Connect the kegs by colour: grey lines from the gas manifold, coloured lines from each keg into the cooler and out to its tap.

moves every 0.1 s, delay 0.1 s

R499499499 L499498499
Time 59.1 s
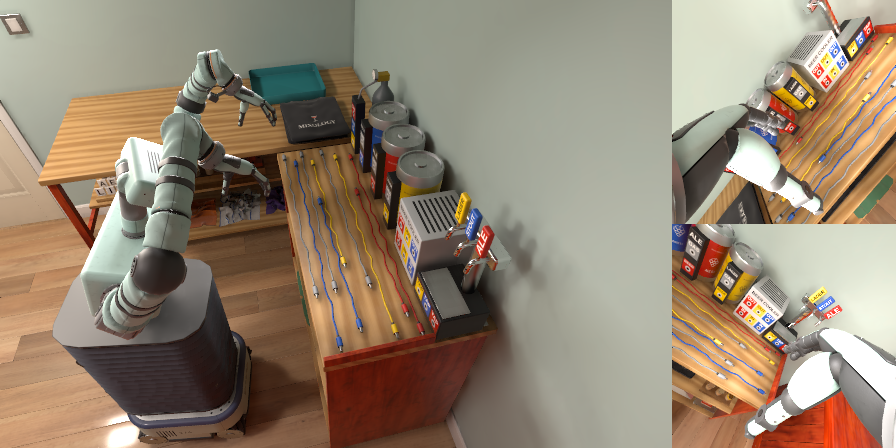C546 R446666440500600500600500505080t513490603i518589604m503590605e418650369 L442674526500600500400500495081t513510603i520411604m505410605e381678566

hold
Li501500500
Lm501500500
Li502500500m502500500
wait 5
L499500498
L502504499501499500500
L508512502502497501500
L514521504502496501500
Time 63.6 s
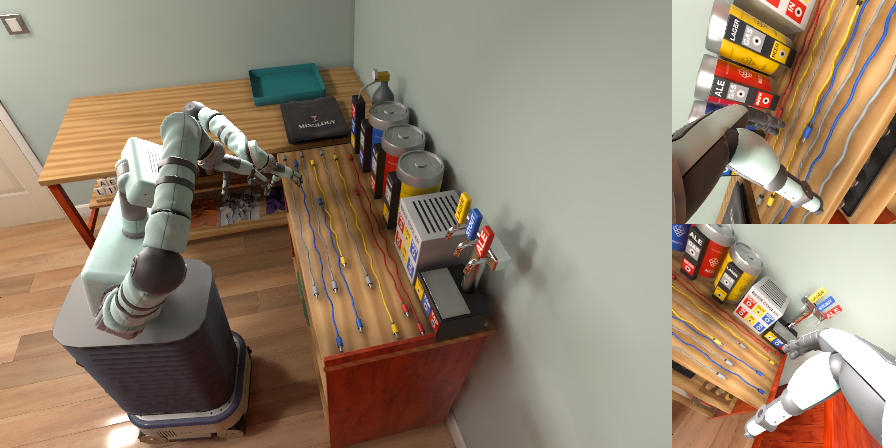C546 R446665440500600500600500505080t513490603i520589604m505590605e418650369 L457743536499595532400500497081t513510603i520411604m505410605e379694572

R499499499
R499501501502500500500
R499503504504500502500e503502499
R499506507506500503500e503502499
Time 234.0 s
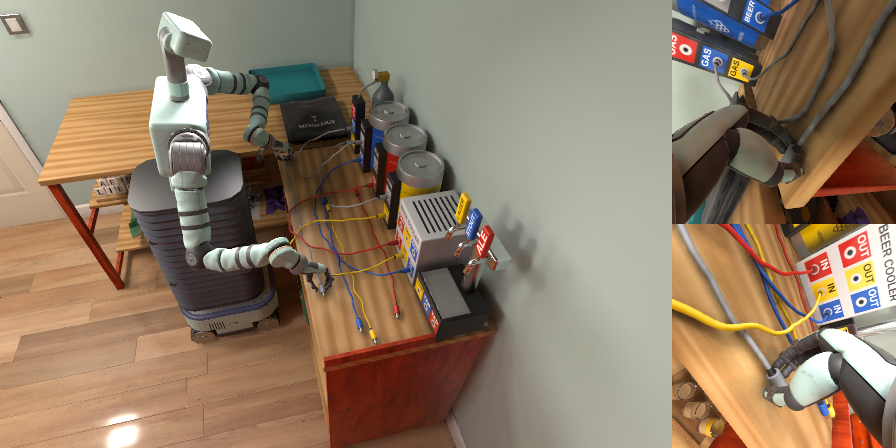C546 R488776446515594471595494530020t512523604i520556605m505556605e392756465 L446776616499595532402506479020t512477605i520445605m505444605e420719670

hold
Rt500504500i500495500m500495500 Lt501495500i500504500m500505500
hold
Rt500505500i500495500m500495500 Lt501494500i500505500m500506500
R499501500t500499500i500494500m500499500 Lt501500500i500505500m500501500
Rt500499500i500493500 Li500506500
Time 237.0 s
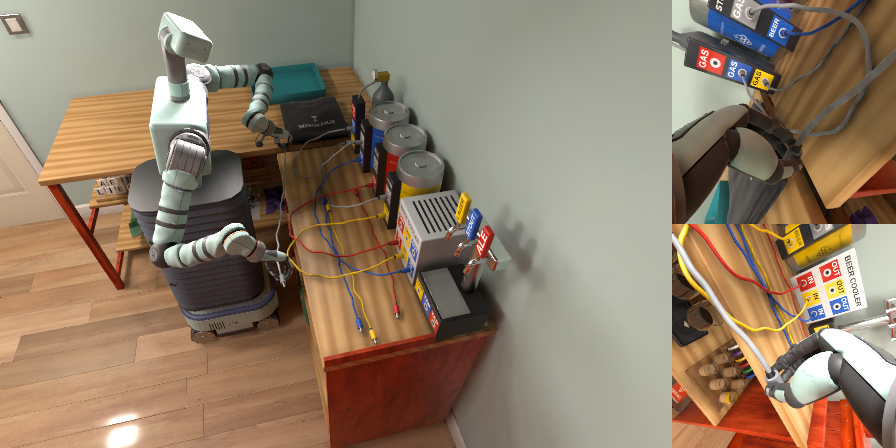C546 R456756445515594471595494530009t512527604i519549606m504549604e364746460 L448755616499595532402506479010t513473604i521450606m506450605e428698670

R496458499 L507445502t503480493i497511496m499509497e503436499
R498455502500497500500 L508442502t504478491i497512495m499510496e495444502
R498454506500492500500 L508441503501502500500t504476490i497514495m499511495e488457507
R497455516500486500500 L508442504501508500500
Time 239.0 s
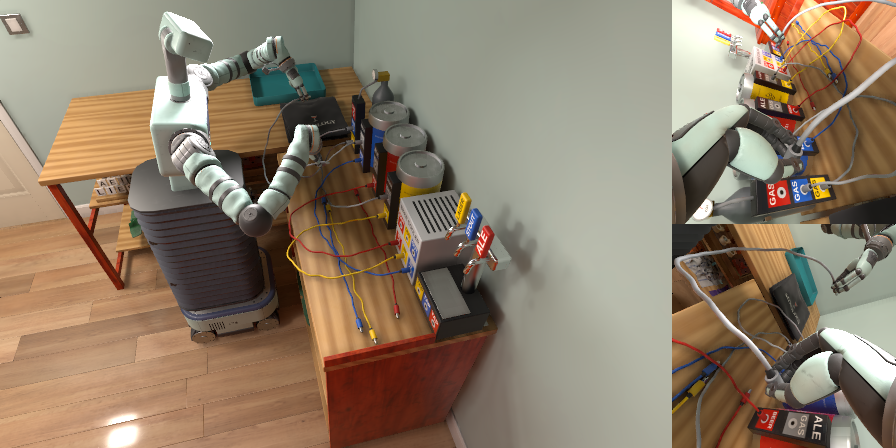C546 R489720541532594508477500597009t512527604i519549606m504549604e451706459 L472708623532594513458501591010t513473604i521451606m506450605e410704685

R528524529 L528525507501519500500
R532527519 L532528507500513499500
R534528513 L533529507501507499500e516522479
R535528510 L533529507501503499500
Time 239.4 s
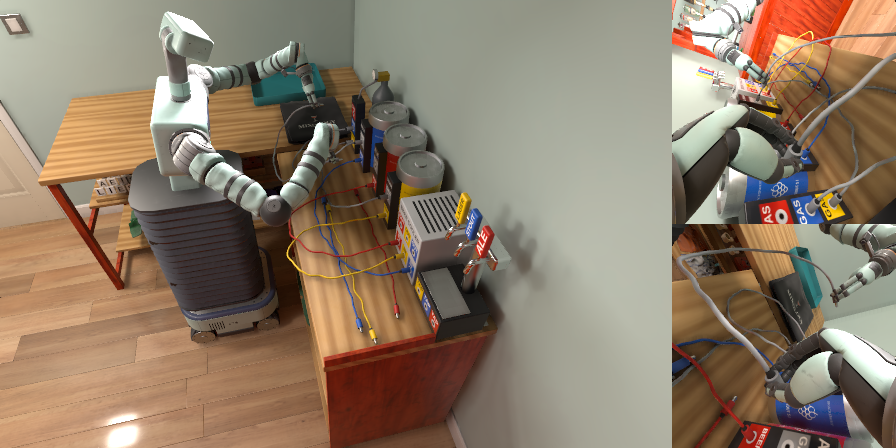C546 R503731552531595509474500597009t512527604i519549606m504549604e457713472 L486720626533594505482501598010t513473604i521451606m506450605e416713678

R535526510t501523490m500491495 L532525508
R533521510 L531520508
R525513508 L524513505t504475489
R514505505 L513505503
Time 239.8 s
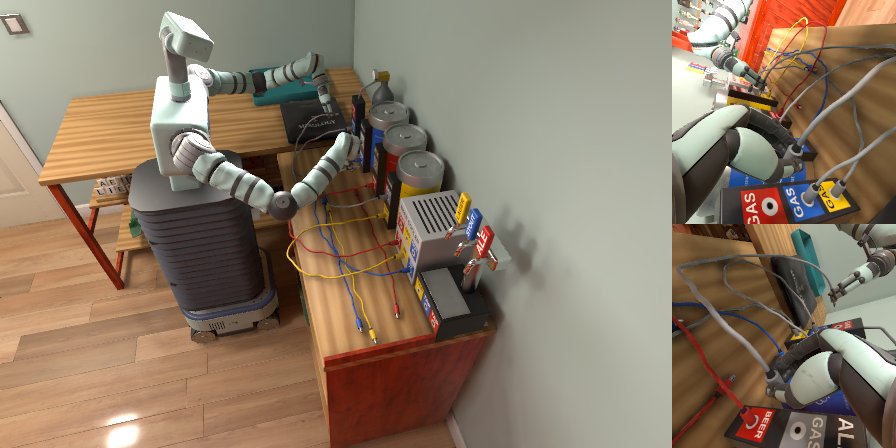C546 R518741555531595509474499597009t511527604i519549606m504549604e461717483 L500731629533594505484501599010t513473604i521451606m506450605e421717670

R506500503 L505499501
Lt504479492i496512495m499509496
Lt503483494i496511496m499507497
R499499500500500499500 L499498500t503482494
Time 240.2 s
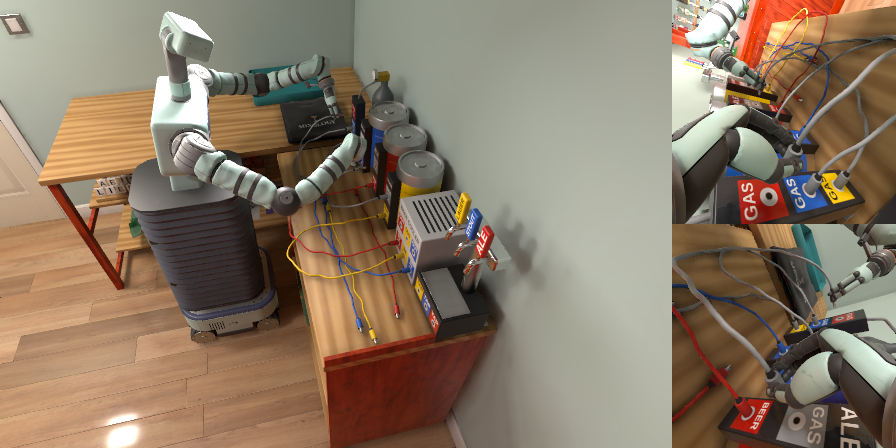C546 R521742556532594509474500597009t511527604i519549606m504549604e461716484 L503732630534594505484500599010t514473604i521450606m506450605e422717669

Li498511496
R499499500
hold
hold
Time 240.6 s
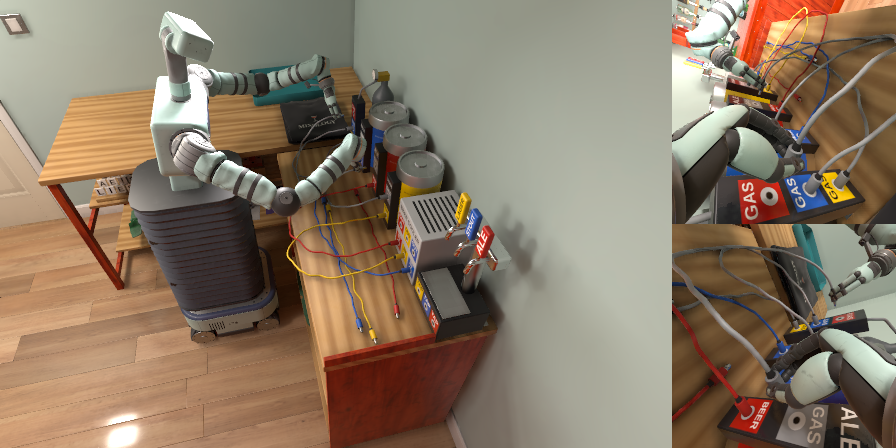C546 R521743556533594509474500597009t511527604i519549606m504549604e461717484 L503732630534594505484500599010t515473605i520450606m506451605e422717669

R498499499 L498498499
R498499499
L499498499t501482494m499506498
hold
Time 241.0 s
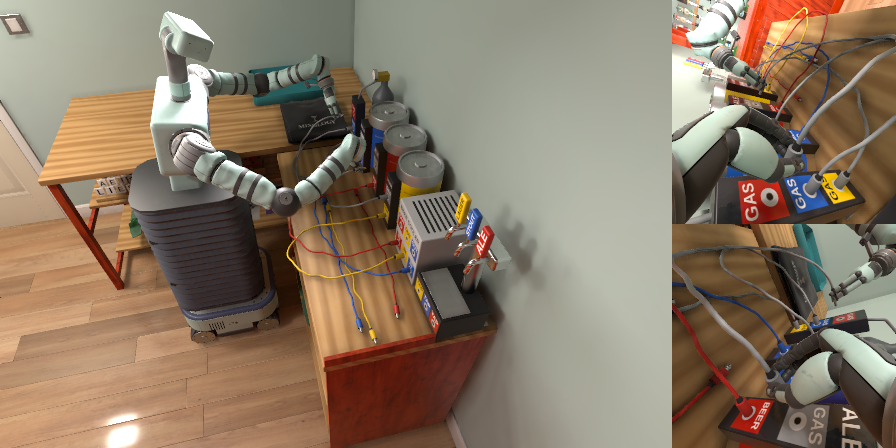C546 R521743556533594509474500597009t511527604i519549606m504549604e461717484 L503731629534594505484500599010t515473605i520450606m506451605e422717669

hold
R505498502500502500500 L505498502501501499500
R511497504500504500500 L512498503501502497500
R514497504500506500500 L515498503501503496500
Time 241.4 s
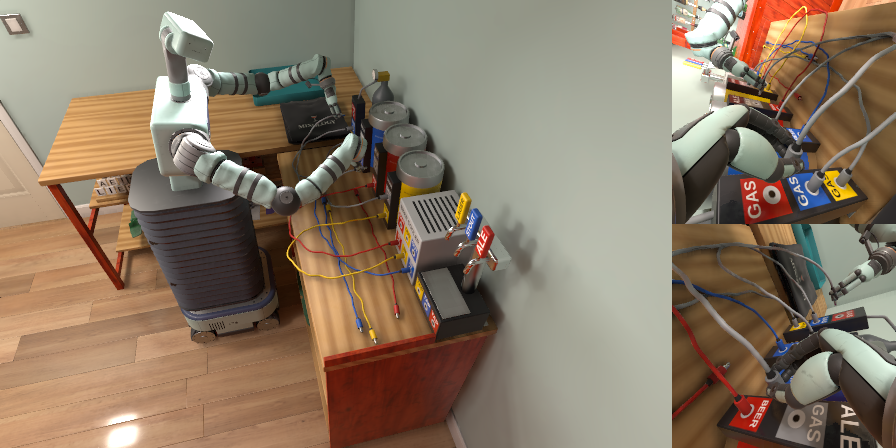C546 R523742557533594508477500597009t511527604i519549606m504549604e462716486 L506731630536593506485500599010t514473605i520450606m505451605e424716668

R514498504500506499500 L515498503501503496500
R511498503 L512498503501501497500t501481493m500507497
R508498502 L509498503t500482493m500506497
R507498502 L506497502
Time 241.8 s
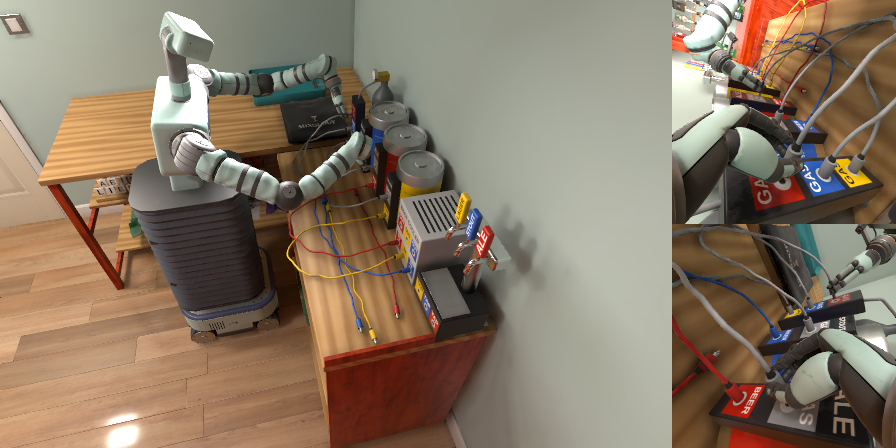C546 R529742558534594506482500598009t511527604i519549606m504549604e464714490 L512731632540592506488499599010t514473605i520450606m506450605e427714664

R506498501500500500500 L505498501
R506498501 L506498501
R507498502 L507498502t501481493i498512495
Lt500479492i497513495m499508497
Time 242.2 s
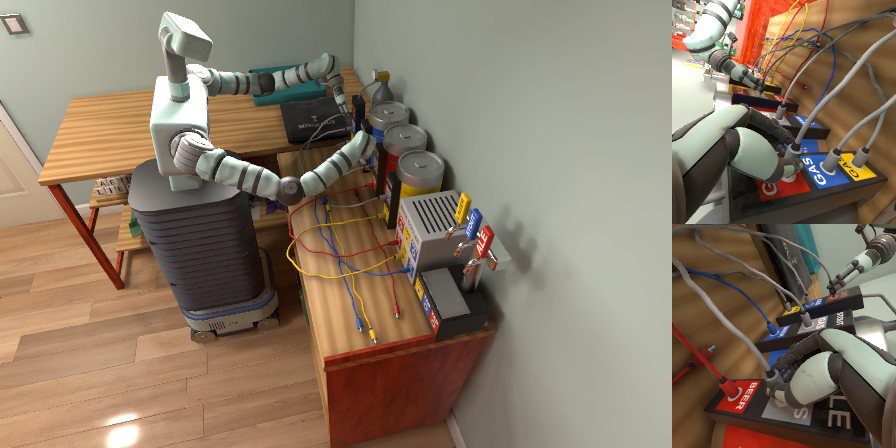C546 R532742559534594506482500598009t513527604i519549606m504549604e465713494 L515731632540592506487499599010t514473604i521450606m506450605e429713662

Lt500477490i497514494m499509496
L502499500t501476490m499510496
hold
Lt500476490i497515494
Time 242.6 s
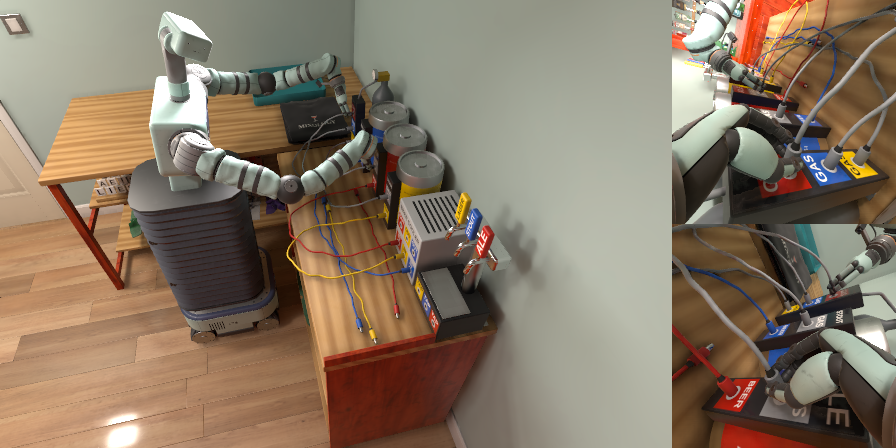C546 R532742559534594506482500598009t513527604i519549606m504549604e465713494 L515731632540592506487499599009t515472604i521450606m505451605e430712662

hold
Rt499512497i499492498m500495498 L500499500t500488496i498507498m500505498
R500499499t499500500i500499500m500499500 L499499500t501500500i499500500m500501500
R498499499500499500500t500499500i500501500m500501500 L498499500t500501500i500499500m500499500
R496500498499498499500t500499500i499501500m500502500 L496500500500501501500t500501500i500499500m500498500
R493501497498494499500t500499500i499502500m500503500 L492500499501504501500t500501500i500498500m500498500
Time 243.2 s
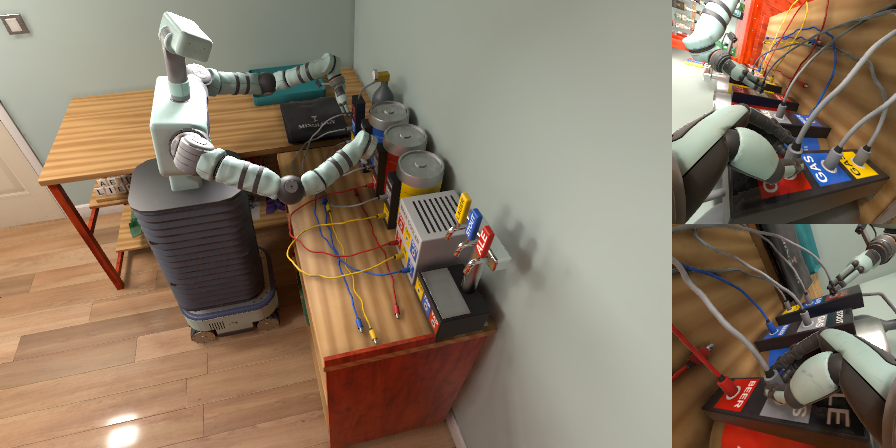C546 R532742559534594506481500598013t513525605i519551607m504550604e465713493 L515731632540592506488499599013t515475605i520448606m505449605e429713663

R488502496497488498500t500498499i500503499m500503500 L487500498503506502500t500502500i500498500m500497500
R486501495497485498500i500502499m500503500 L486500497504507503500i500498499
R488501496497486498500m500501500 L489500497503507503500t500501500i500498500
R493501497498490499500t500500501i500503500 L493500499502505502500t499500500i500499500
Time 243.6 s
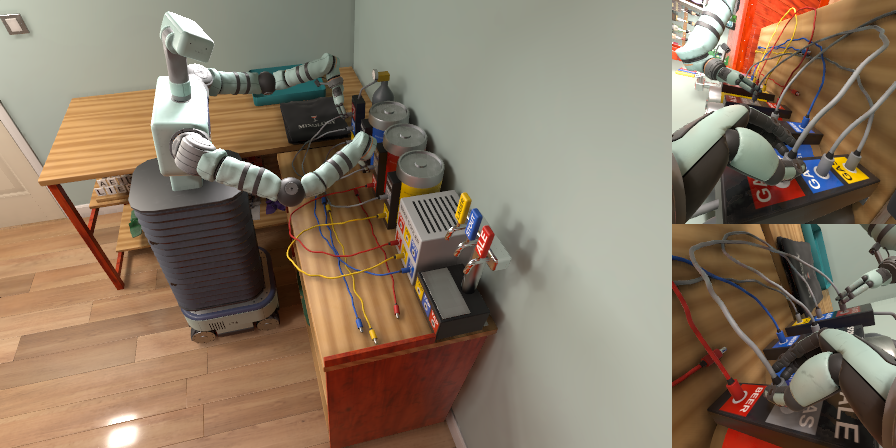C546 R527744557535593509462506592018t513523604i519554606m504553604e464714492 L510732631537593506498494600018t515476605i520446606m505446605e429712664

R497500499t500501501i501502500m501500501
Ri501501500m501501501 Lt498499500
R498498500 Lm500499500
L498498499t499500500
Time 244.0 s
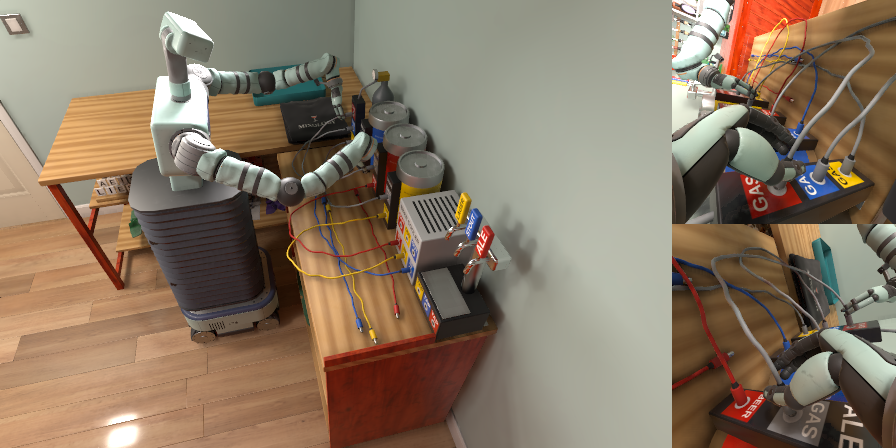C546 R527744557535593510458506591018t513524605i520555606m505554605e464714492 L510733632536593506500493600018t513476605i520445606m505446605e429712664

Ri500499500
hold
Rt500503500i500496500m500498501 Lt500497500i500505500m500503500
Rt500506500i500494500m500496501 Lt500494500i500507500m500505500
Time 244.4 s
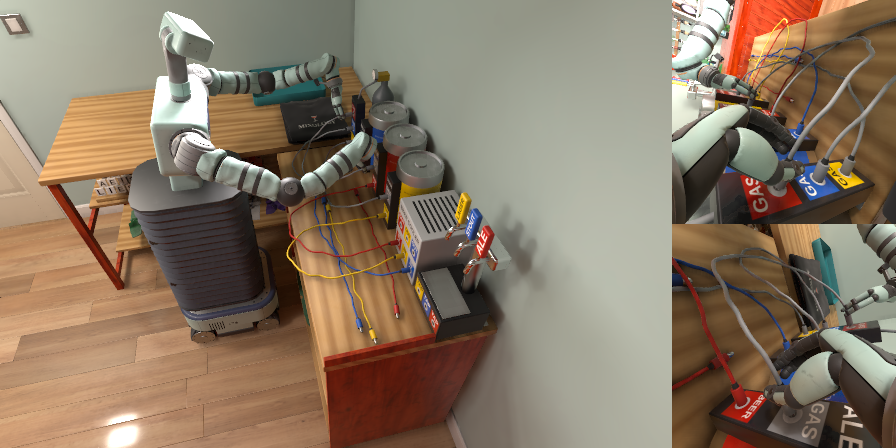C546 R527744557535593510458506591017t513525605i520554606m505554605e464714492 L510733631536593506500493600017t513476605i520446606m505446605e429712664

R499498500i500493500m500495500 L498498500501500500500i500507499m500505500
Rt500505500i500493500m500494500 Lt500495500i500508499m500505500
Rt500505500i500493500m500494500 Lt500495500i500507500m500505500
Rt500505500i500492499m500494500 Lt500495500i499506500m500505500
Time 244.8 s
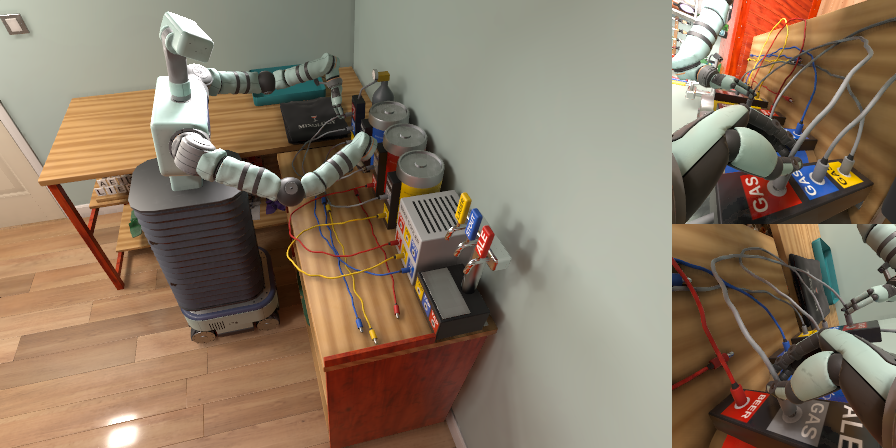C546 R527744557535593510458506591004t513530605i521547607m505547606e465714492 L509732631536593507500493600005t513471605i521454607m505453606e429712664

Rt500502499i500491497m500494499 Lt500499499i499508498m500506500
Rt500509497i498492497m500495497 Lt500497499i499505499m500502500
Rt501519493i496489496m499492495 Lt501484495i497509497m499505497
Rt501521492i496489496m499491495 Lt502476492i496511496m499508495
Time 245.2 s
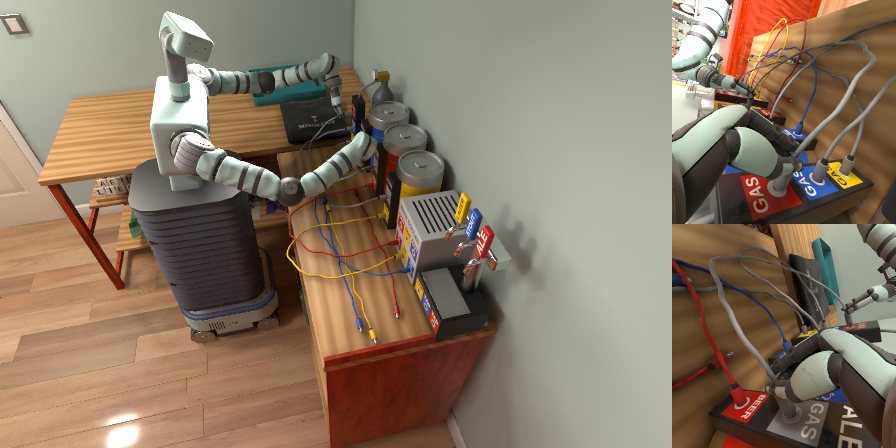C546 R527744557535593509458506591002t513530605i521545606m506545606e465714493 L509732631536593507500493600003t513471605i521457606m505455606e429712664

R500498500 Lt503470487i495514494m499511493
R503498501t502521492 L503498500t504468485i494515493m499513492
R505497502t502525490i495487495m499489494 L506497500t504466482i494517492m498515491
R507497502t503528488i494486494m498488493 L510498501t504464480i493518491m497516490
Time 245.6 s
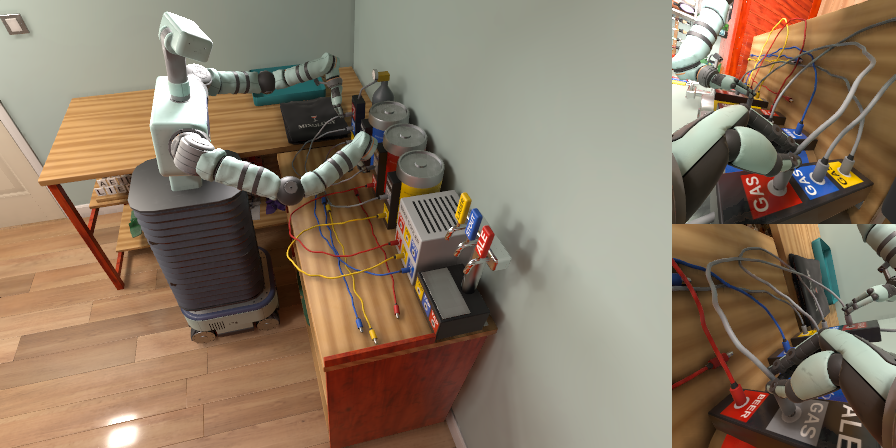C546 R527744557535593509458506591002t514530605i522544606m507545606e465713494 L510732631536593507500493600000t514468605i521458605m505455605e430711663

R509499503t503531486i493484493m497486492 L513499502t504464479m498517490
R509499503t503534483i492483492m496484491 L511499502t504465480
R508499503t503536480i491482491m496482489 L509499503500500500500
R508499502t504537479i491480490m497481488 L509498504
